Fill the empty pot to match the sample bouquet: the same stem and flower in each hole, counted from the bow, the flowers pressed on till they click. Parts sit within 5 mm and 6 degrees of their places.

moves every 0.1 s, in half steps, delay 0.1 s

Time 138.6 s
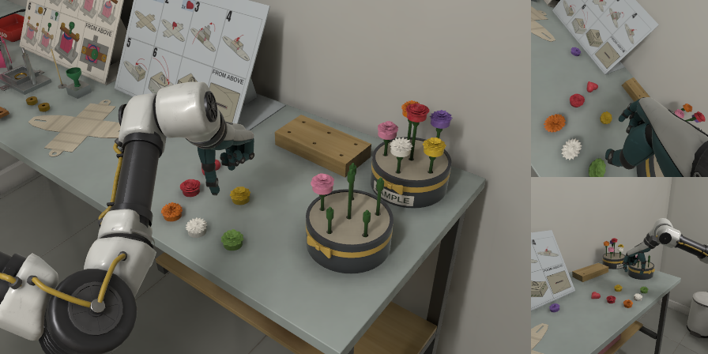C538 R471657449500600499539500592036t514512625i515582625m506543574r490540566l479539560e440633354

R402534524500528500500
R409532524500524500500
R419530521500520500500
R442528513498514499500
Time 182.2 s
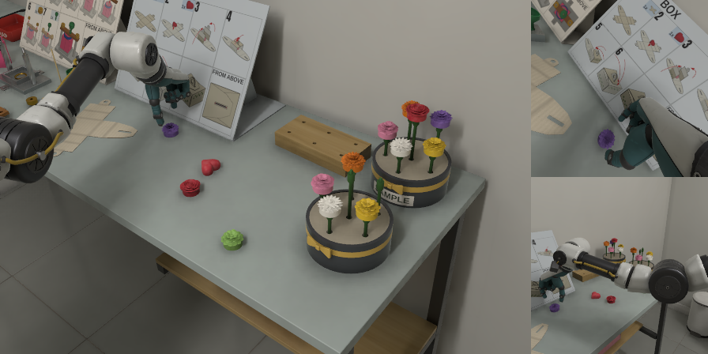C538 R436670528500600500530500595037t515511624i515582625m507544574r490540566l479539560e393628435

hold
R497518498t500505500i500495500
R495540497
R496548495i500495500
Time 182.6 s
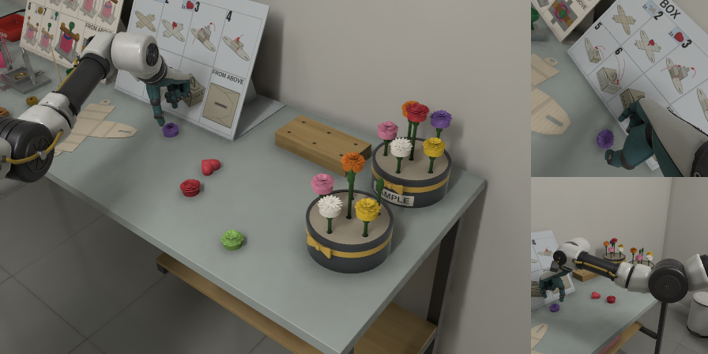C538 R437671528500600501530500595036t515512625i515581625m507544574r490540566l479539560e393628435

R498536496t500504500i500495500
R497520498t500504500i500495500
R497508498t500504500i500495500
Rt500504500i500495500
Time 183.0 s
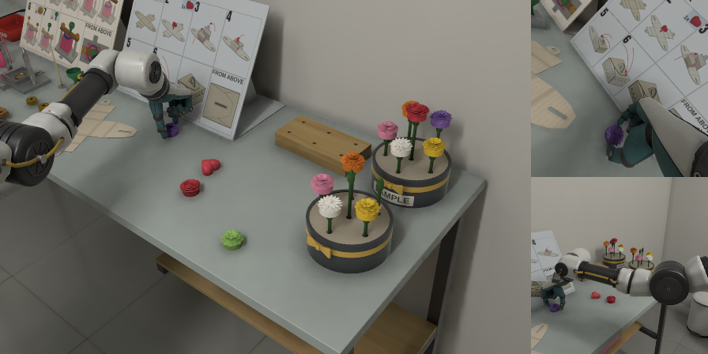C538 R436679528500600500530500595027t515517625i515574625m507544574r490540566l479539560e393629434

Rt500504500i500495500
Rt500503499i500497499
Rt501507499i501494499m500500498r500500498l500500499
Rt501511498i501490498m500500497r500500497l500500497
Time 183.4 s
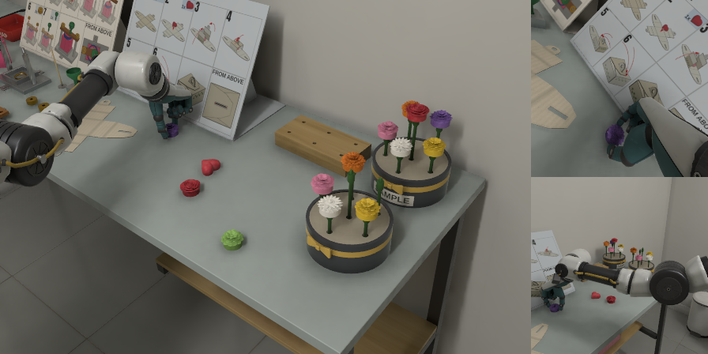C538 R436680528500600500530500595023t515519624i515571625m507544574r490540566l479539559e393629434

Rt501511498i501489498m500500497l501500497
Rt501512498i501488498m500500497r500500497
R497480498m500500497r500500497l501501497
R497452498m500500497
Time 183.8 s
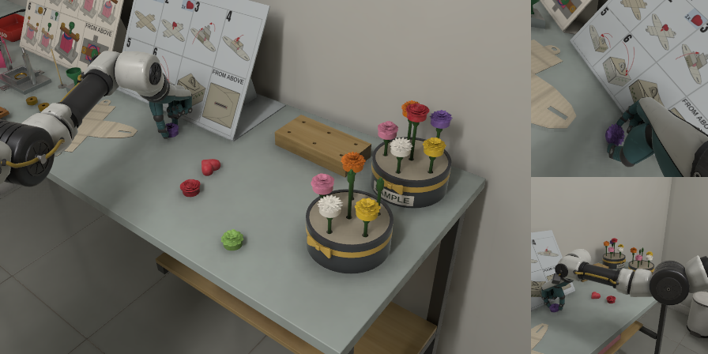C538 R436679528500600500530500595022t515520624i515570626m507544570r490540562l479539556e393629434

R508426489500502500500m500500497r500500497l500500498
R527416473500508500500m500500497l500500498
R550424450498512499500m500500497r500501497l500500498
R569444431500512500500
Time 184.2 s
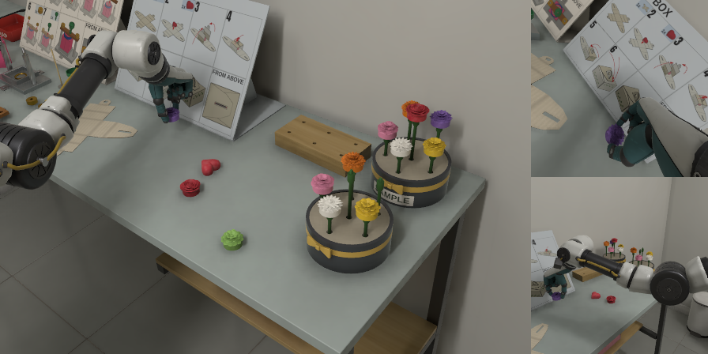C538 R440666524500600501533499594022t515520624i515570626m507544566r491540559l479540553e394630433

R580462422500514500500m500501497l500501499
R585470418499514502500r499501499l500501499
R584466420499514502500
R582466419498516499500
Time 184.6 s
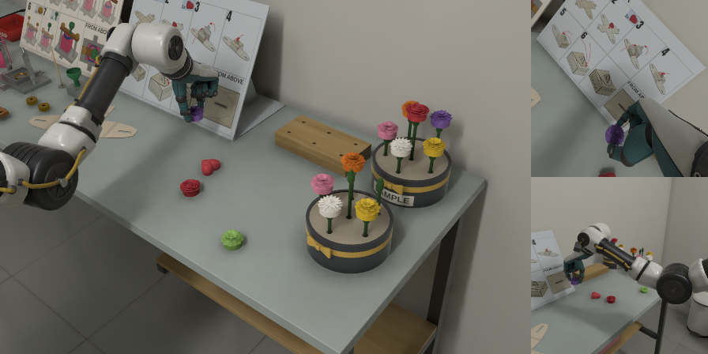C538 R457659509500600500542500591022t515520624i515570626m507545563r490541557l479541552e403635426

R581468420498516499500t500512498r500502499l500501499
R581468420500516500500
R583466422500516500500
R582468419500518500500
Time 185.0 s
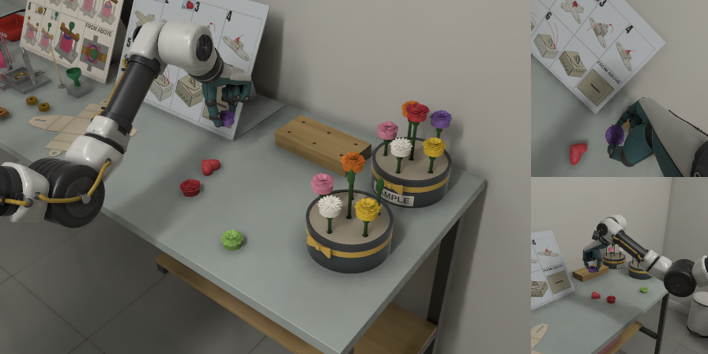C538 R474652493500600500552500585022t515520624i515570626m507545563r490543556l478542551e415636417

R582468419500518500500
R581468420500516500500
R581466420498516499500
R581466420498518499500
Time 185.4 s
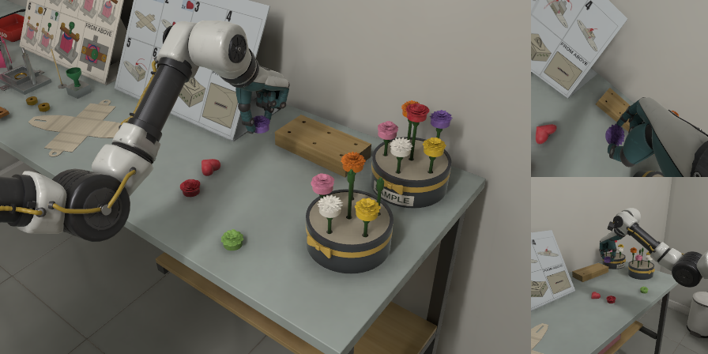C538 R492647477500600500562500579022t514520624i515570626m507545563r490543556l478542551e427634406

R582466419500518500500
R581468420500516500500
R581466420500516500500
R581466420501516498500
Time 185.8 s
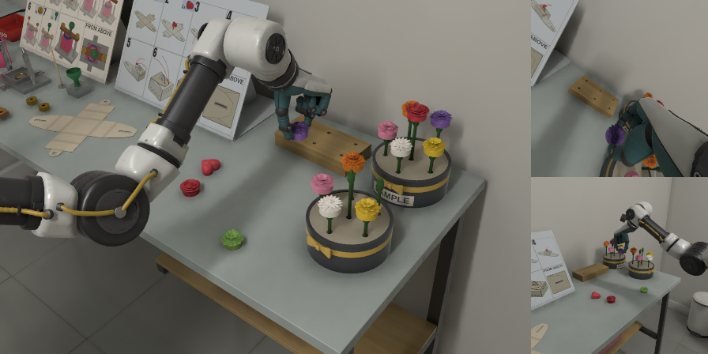C538 R509641461499600500571501571022t514520624i515570626m507545563r490543556l478542551e437627397

R581466420501516498500
R581468420498516499500
R582466419498514499500
R581468420498514499500
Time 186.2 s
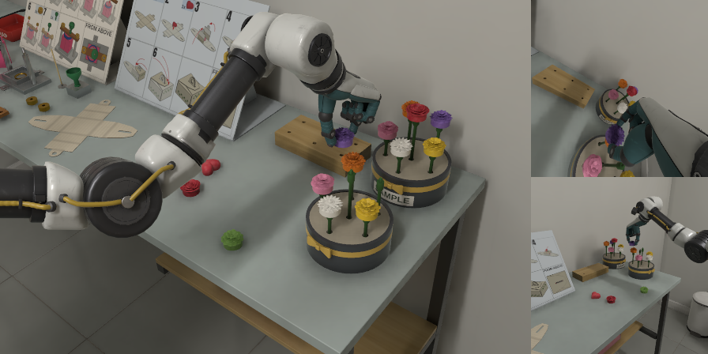C538 R527635445499600500578501562022t514520624i515570626m507545563r490543556l478542551e444618391

R574484427501514498500t502512498
R557514440501512498500
R535540461500508497500
R513550482
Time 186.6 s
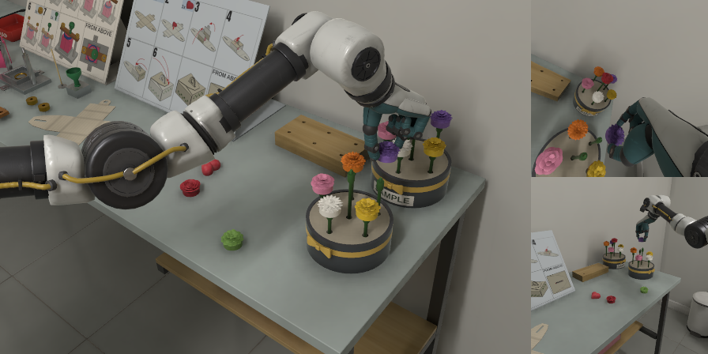C538 R542635432499600500583500555022t515520624i515570626m507545563r490543556l478542551e448606391

R499540494498502499500
R494520498
hold
hold
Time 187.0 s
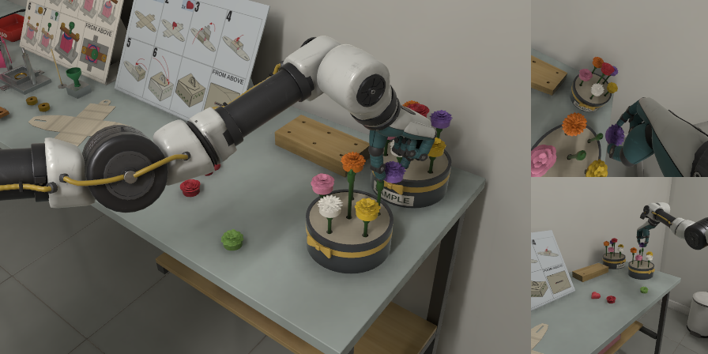C538 R543642430500600500584500554022t515520624i515570626m507545563r490543556l478542551e448607391

hold
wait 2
R491496499
hold
hold
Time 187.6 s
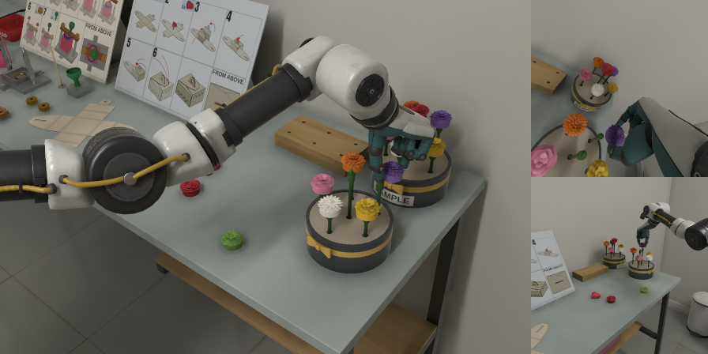C538 R543642431500600500584500554022t515520624i515570626m507545563r490543556l478542551e448607391

R492494497
hold
hold
R493496500
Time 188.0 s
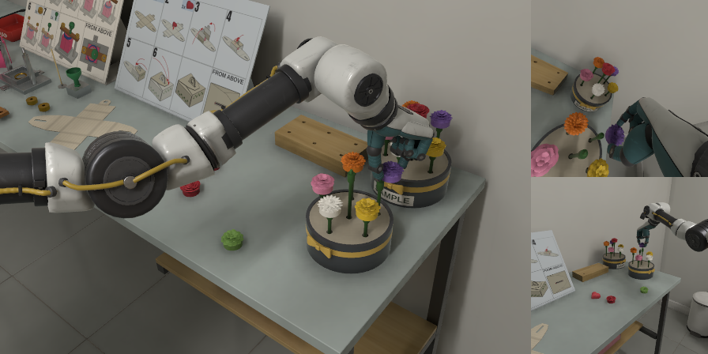C538 R542642431500600500584500554022t515520624i515570626m507545563r490543556l478542551e448608390

R490498503
R488500503
R487500505
R487500505
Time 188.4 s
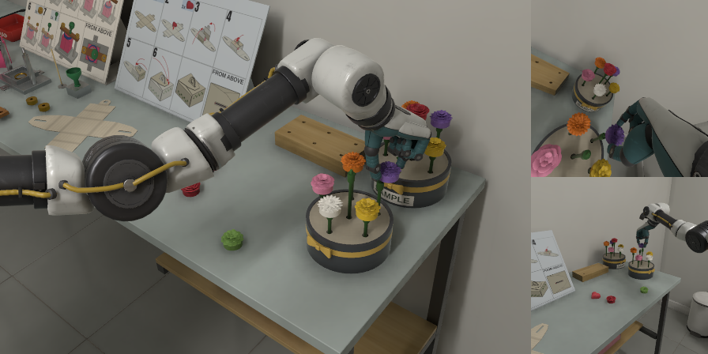C538 R541643431500600500584500554022t515520624i515570626m507545563r490543556l478542551e448610390

R485502504
R485500504
R487500505
R488500503
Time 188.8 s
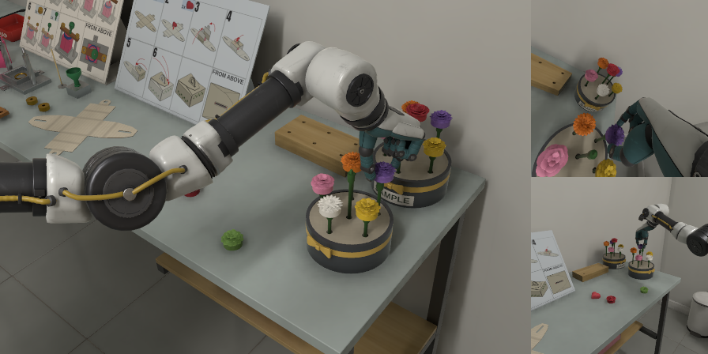C538 R540644433500600499584500554022t515520624i515570626m507545563r490543556l478542551e447613389

R490502503
R494502498
hold
R495500497
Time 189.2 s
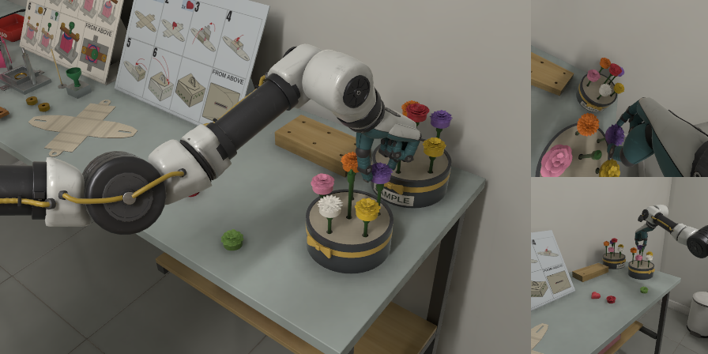C538 R539645433500600500584500554022t515520624i515570626m507545563r490543556l478542551e447614388

R497500498
R497502498
R496504499
R494506498
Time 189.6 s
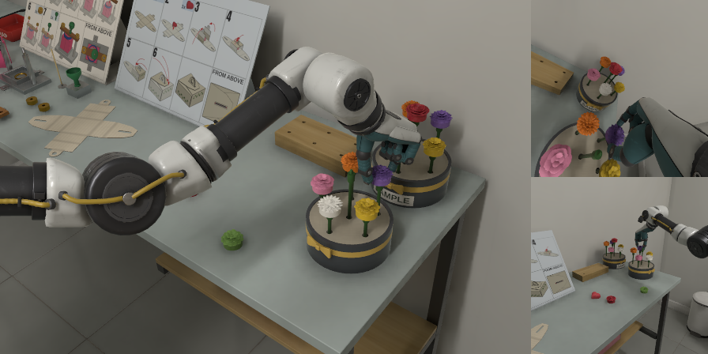C538 R539646433500600500584500554022t515520624i515570626m507545563r490543556l478542551e447614388

R495506497
R497496498
hold
R496496499
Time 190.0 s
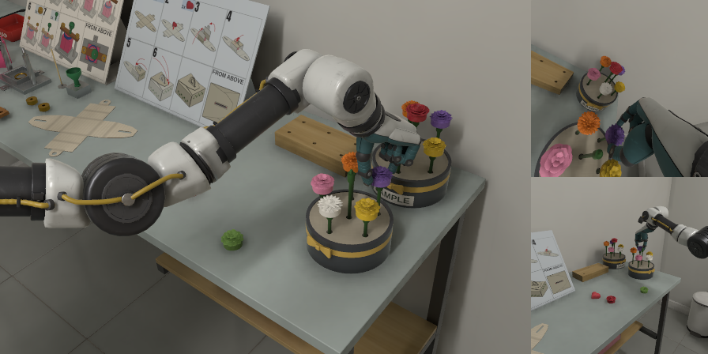C538 R539646433500600500584500554022t515520624i515570626m507545563r490543556l478542551e447614388

R494496498
hold
hold
Rt501509499i501490498
R497494498t500504499i500496499
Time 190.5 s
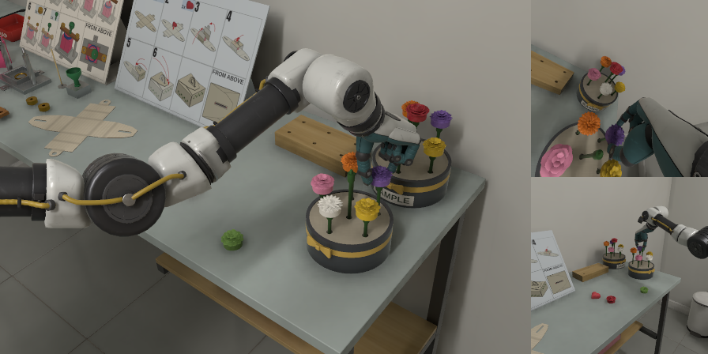C538 R539646433500600500584500554022t515520624i515570626m507545563r490543556l478542551e447614388

R497490498t500499500i500501500
R494484498t500497500i500503500
R494470498t500496500i500505500
R495462497
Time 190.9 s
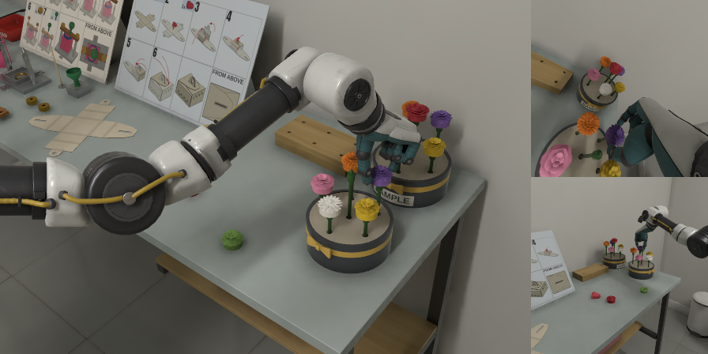C538 R539646433500600500584500554025t515518624i515572626m507545563r490543556l478542551e447614388

R495470497t500499500i500503500m500499504r500499502l500499501
R495486497t500501500m500499506r500498506l500498505
Rm500500506r500499504l500499504
Rm500500506r500497504l500499502
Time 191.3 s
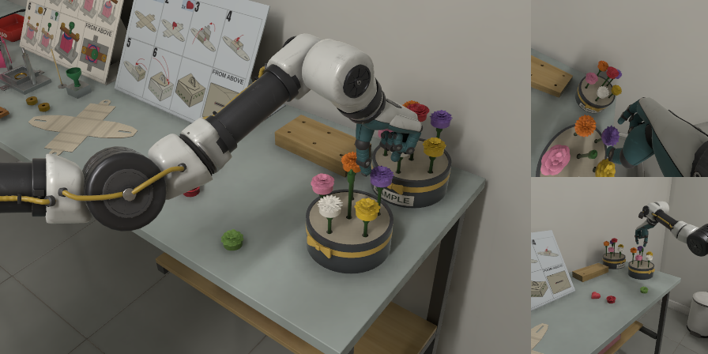C538 R539641433500600500584500554029t515516624i515576626m507544566r490542558l478540552e447612388

Rm499500505r500498504l501499504
Rt500512500i500488500m499500504r500499505l501499505
Rt500509499i501490499r500501503l501500503
Rt500503500i500495500r500501502l500500502
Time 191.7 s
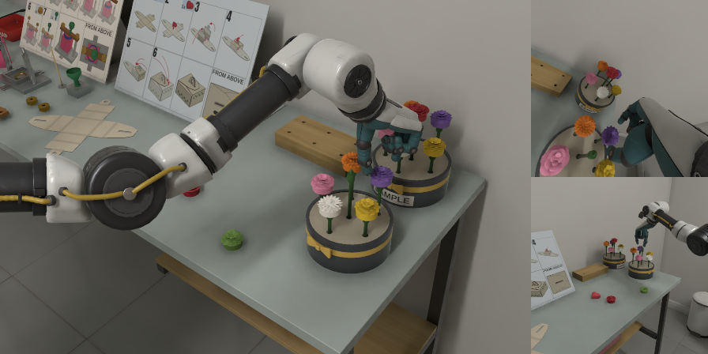C538 R539641433500600500584500554024t515519624i515574626m506544573r490539564l479539558e447612389

Rt500503500i500496500m500500501
Rt500502500
Rt500504500
Rt501509498i501489497m500500499r500500499l500500499
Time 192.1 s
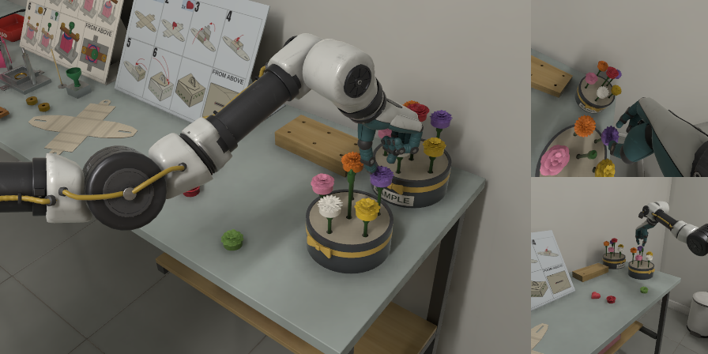C538 R539641433500600500584500554014t515526624i515566626m506544574r490540566l479539560e447612389

Rt502520494i503479493m500500497r500500497l501500497
Rt500499500i500502500m500500501r499500500l501500500
R494498498t499493502m500500501r500500501l500500501
Ri498512503m500500502
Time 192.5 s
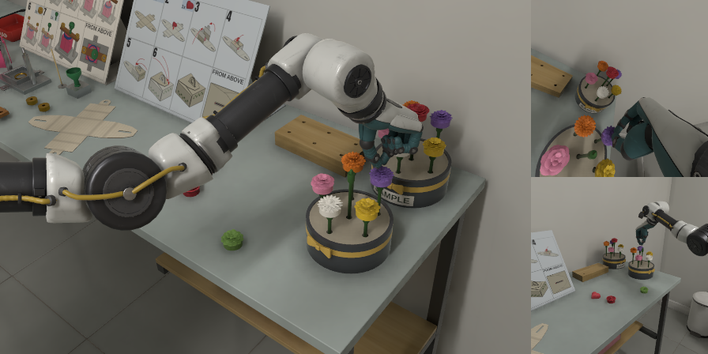C538 R539641433500600500584500554000t516538621i517553622m506544573r490540564l479539558e447612389

R497498498
R497498498
hold
R494500498
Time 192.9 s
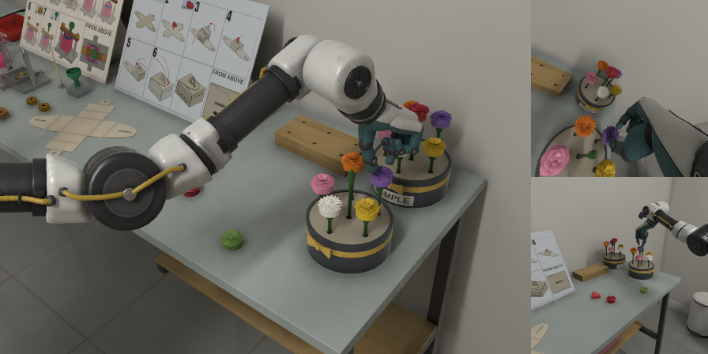C538 R539641433500600500584500554010t515529624i515564625m506544575r490540566l478539559e447612388

hold
R497502498
R497504498
R494506498
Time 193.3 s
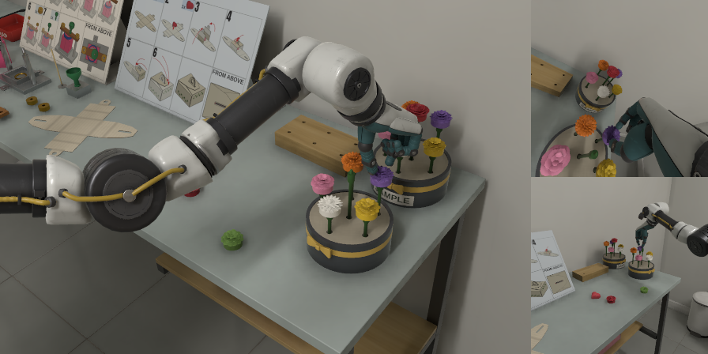C538 R539642433500600500584500554010t515529624i515564625m506544575r490540566l478539560e447613388

R494506498
R497506498
R497508498
R496512499
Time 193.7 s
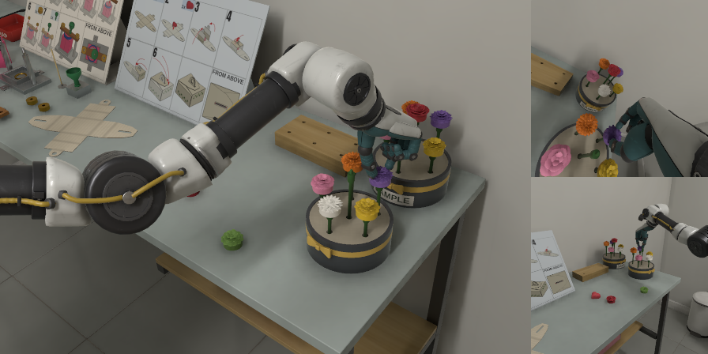C538 R539644433500600500584500554010t515529624i515564625m506544575r490540566l478539560e447614388

R494516498
R496496499i500501501
Rt500500501
hold
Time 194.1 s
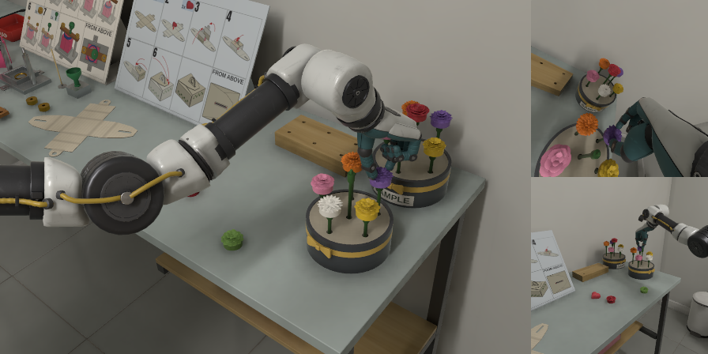C538 R539644433500600500584500554010t515529624i515565625m506544575r490540566l478539560e447614388

hold
hold
hold
Rt500500499i499499499
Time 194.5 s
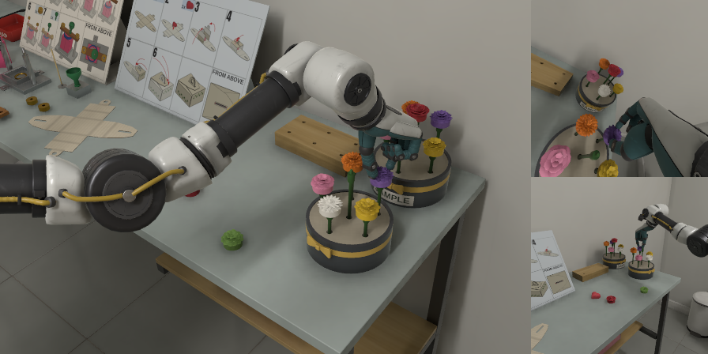C538 R539644433500600500584500554011t515529625i515566626m506544575r490540566l478539560e447613388

R495484497t500490499i499509499
R495458497t501479499i500520499
R486436502
R464430513t500491500i500508500
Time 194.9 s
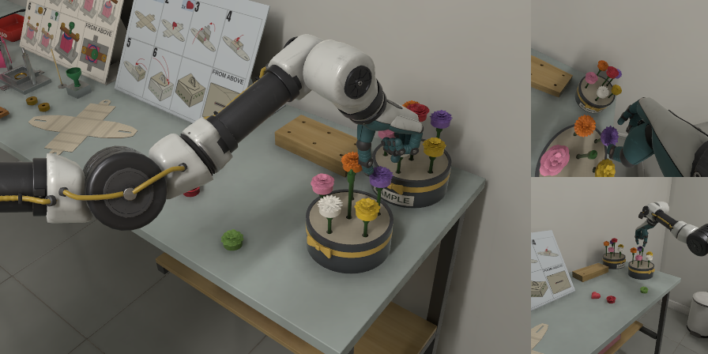C538 R539640433500600500584500554032t515515624i515579625m506544575r490540566l478539560e447612389

R437454526
R414494537t499502500
R403528544
R399542546502500501500t500501500
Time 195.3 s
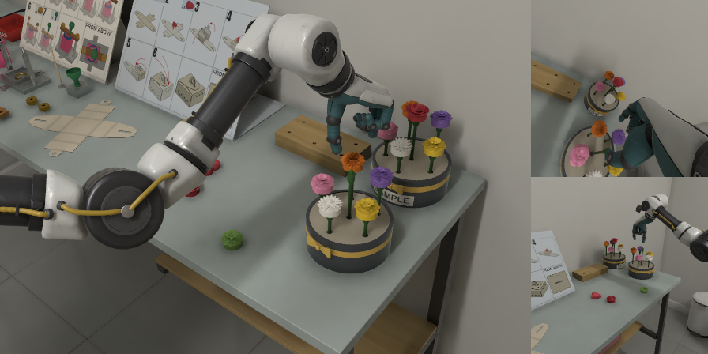C538 R526634439501600499584500554037t515511624i515583625m506544575r490540566l478539560e446617385

R399542546
R399542546
R400542547
R400542547
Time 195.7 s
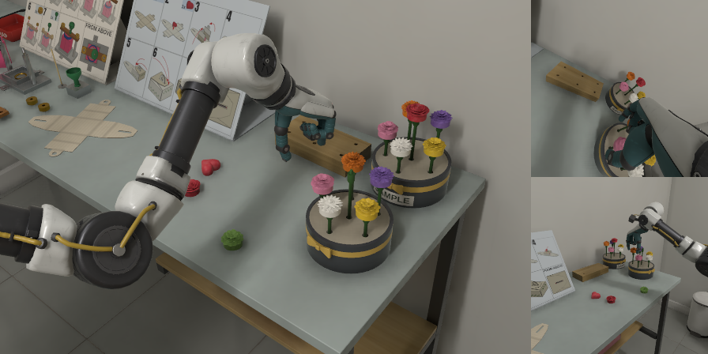C538 R506643448501600500584499554037t515511624i515583625m506544575r490540566l478539560e441631380

R400540547
R401540545
R401540545
R401540545
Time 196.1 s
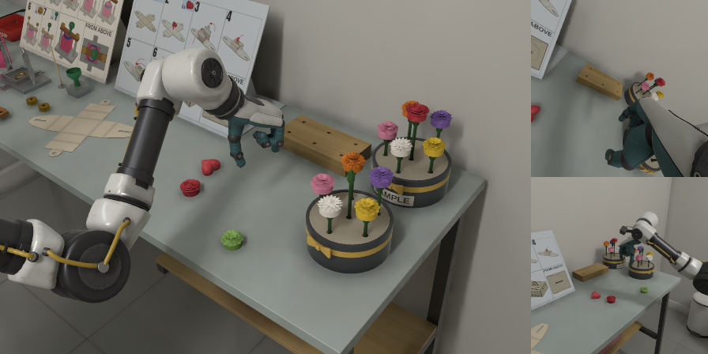C538 R486652458500600500584499554037t515511624i515583625m506544575r490540566l478539560e429643385

R400540547
R400540547
R403540544
R411538539
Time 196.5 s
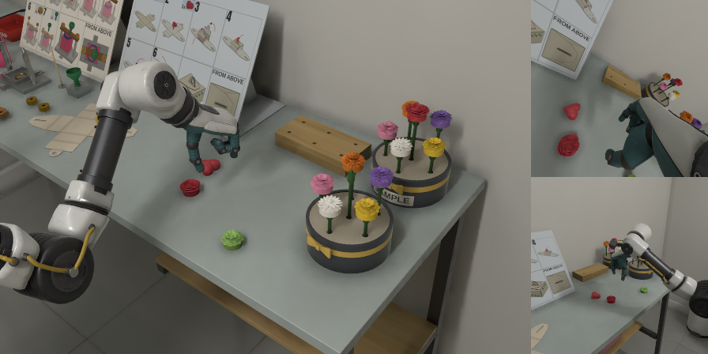C538 R467661467500600500584500554037t515511624i515583625m506544575r490540566l478539560e412653395

R425534533
R450534521
R472528512
hold
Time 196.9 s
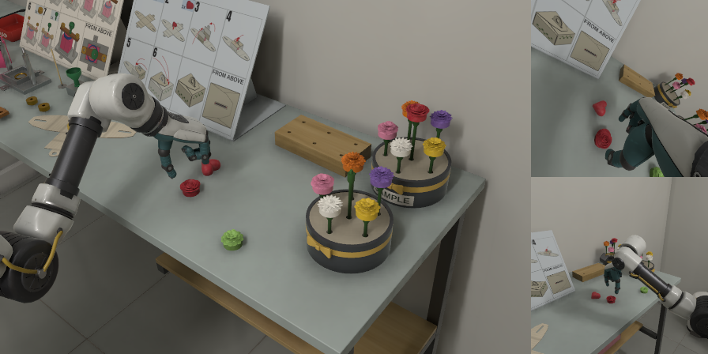C538 R453668473500600500584500554037t515511624i515583625m506544575r490540566l478539560e396658401

R497500500
hold
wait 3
R500496500
R502496501
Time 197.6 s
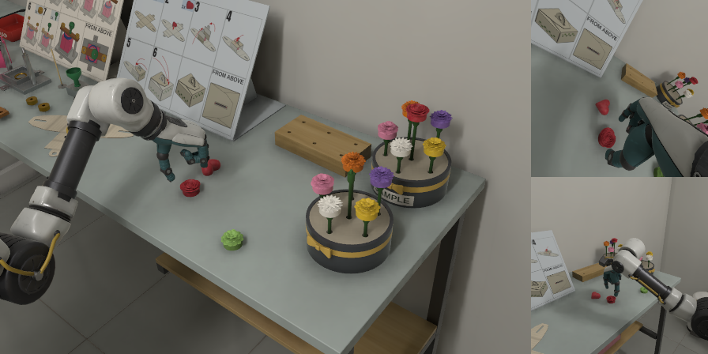C538 R453670473500600500584500554037t515511624i515583625m506544575r490540566l478539560e394659400

hold
hold
hold
R497518498t500505500i500495500
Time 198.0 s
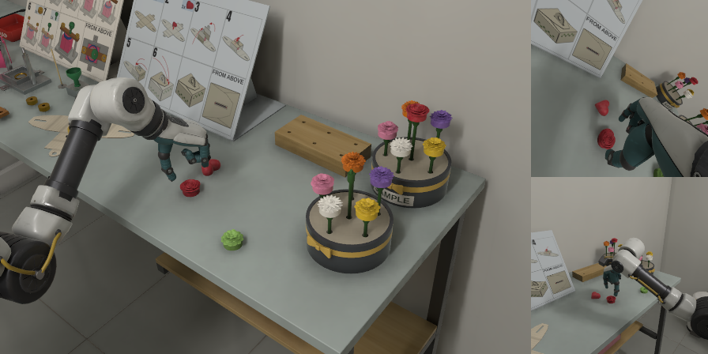C538 R453670474500600500584500554037t515511624i515583625m506544575r490540566l478539560e395658401

R498540496
R498548496i500495500
R500536497t500504500i500495500
R498520499i500495500
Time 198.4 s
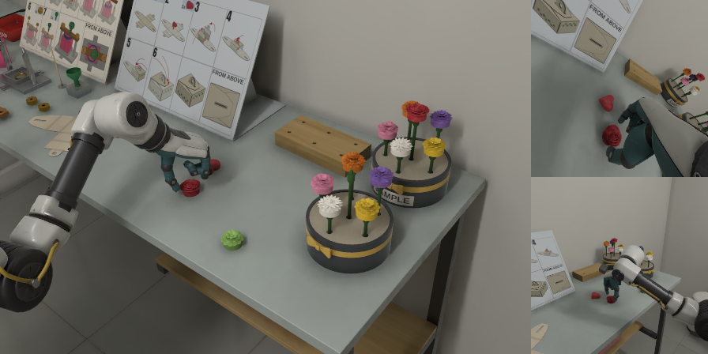C538 R454677473500600500584500554030t515516624i515577625m506544575r490540566l478539560e393660398

R498508499t500504500i500495500
Rt500504500i500495500
Ri500495500
Rt500501500i500498500
Rt501505499i501494499m500500498r500500499l501500499
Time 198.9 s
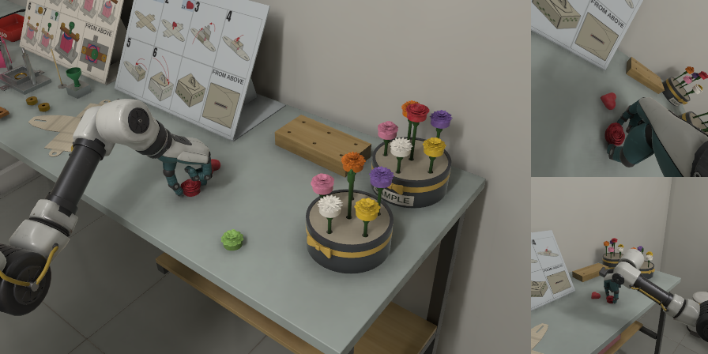C538 R454680473500600500584500554024t515519624i515572626m506543574r490540566l478539560e393660397

Rt501510499i502490498m500500497r500500497l501500497
Rt500511498i501489497m500500497
Rt501512498i501488497m500500497r500500497l501500497
R497484500m500500497r500500497l501500497
R497458500500498500500t501512498i501489498m500500497r500500497
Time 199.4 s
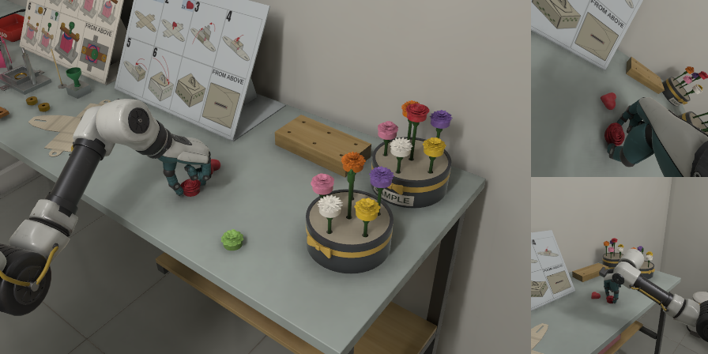C538 R454680473500600500584500554022t515520624i515571625m506543571r490540563l479539556e393660397

R513436492500496500500m500500497r500500497l500500498
R540428475500494500500
R567432462500492500500m500500497r500501497l500501498
R580442454500490500500
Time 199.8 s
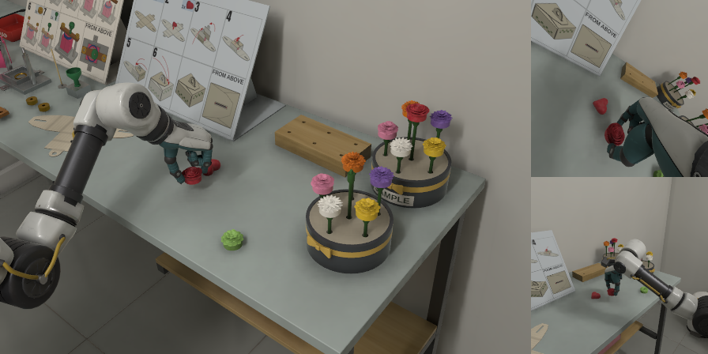C538 R457670471500600500583500556022t515521624i515571625m506544567r491540559l479539554e399658398

R585446453500490500500m500500497
R586446451500488500500m500501498r499501499l500501499
R585446453500488500500
R583450453500488500500
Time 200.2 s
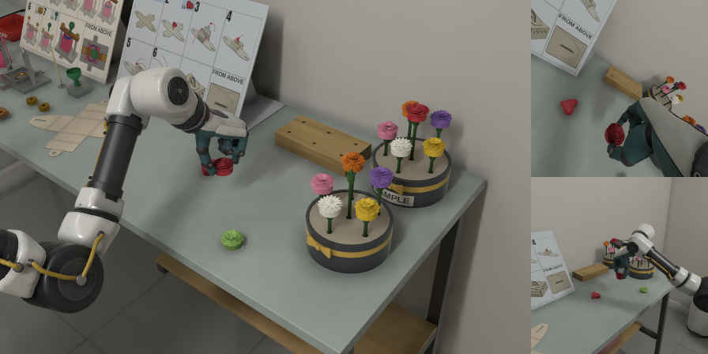C538 R475659462500600500579500562022t515521624i515571625m506544564r490541557l479540552e420651388

R584448452500488500500m500501499r500501499l500501499
R584448452501488498500
R585448453501488498500
R585448453501488498500
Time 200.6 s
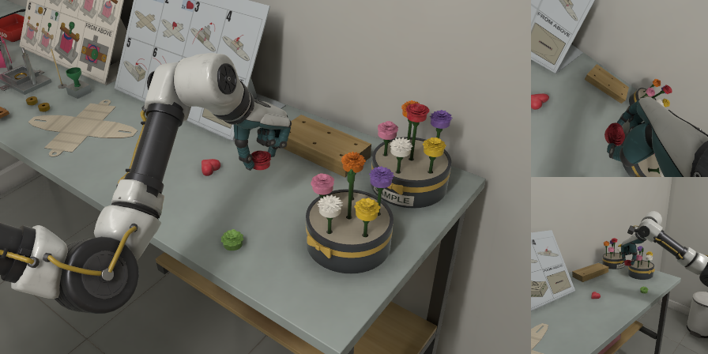C538 R492649453500600500573500568022t515521624i515571625m506545563r490542556l478542551e436638376

R584448452500490500500
R584448452500490500500
R584450452500488500500
R585450453501490498500
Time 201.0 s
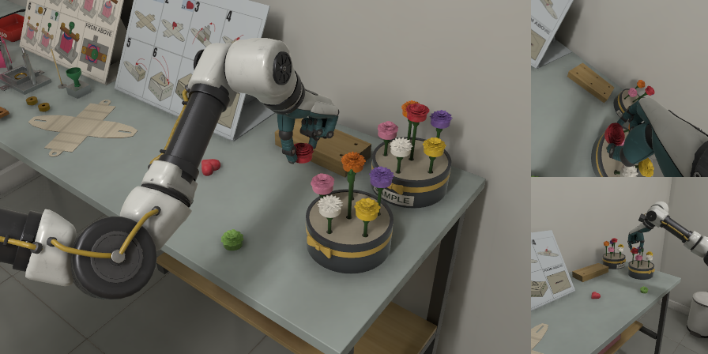C538 R510640443499600500567501574023t515521624i515571625m506545563r490542556l478542551e445625371

R581456455501490498500
R575470457501492498500
R552494468498494499500
R524520483
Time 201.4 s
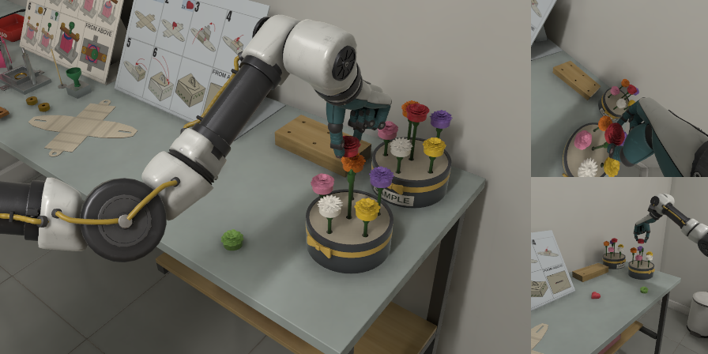C538 R528632434499600500562500579023t515521624i515571625m506545563r490542556l478542551e449613378

R501528496498498499500
hold
R494500498501500498500
hold
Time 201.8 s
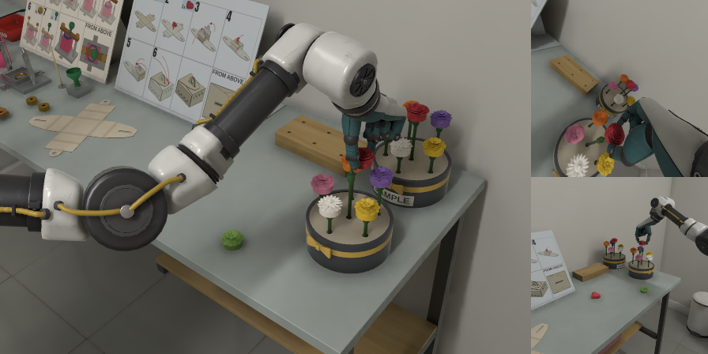C538 R531636432499600500560501580023t515521624i515571625m506545563r490542556l478542551e450613379

hold
hold
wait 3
R494496498
hold
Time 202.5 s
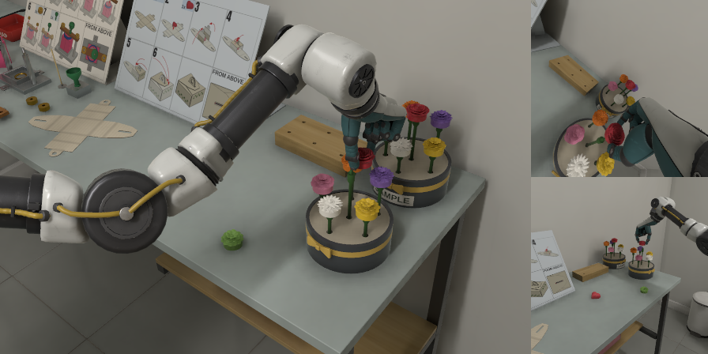C538 R531636432500600500561500580023t515521624i515571625m506545563r490542556l478542551e450613378

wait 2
R494496498t500512498r500501500
R490498497
R488500496
R486502495
